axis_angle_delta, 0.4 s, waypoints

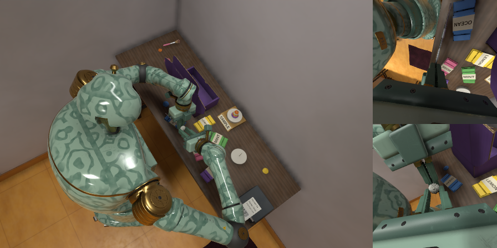R 352 -14 152, -10 87 -48, 95 -7 -31, 23. L 352 16 145, -20 -28 -94, 98 -1 -21, 3. Base. Camera 62 -337 1200, 28 30 -91, 84 -53 8

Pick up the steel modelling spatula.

right position: -0.2 0.0 -0.2; rotation: -0.13 0.89 -0.44 5.0; gripper: 1.7
left position: -0.2 0.1 0.2; rotation: -0.27 -0.70 0.67 0.3; gripper: 0.0
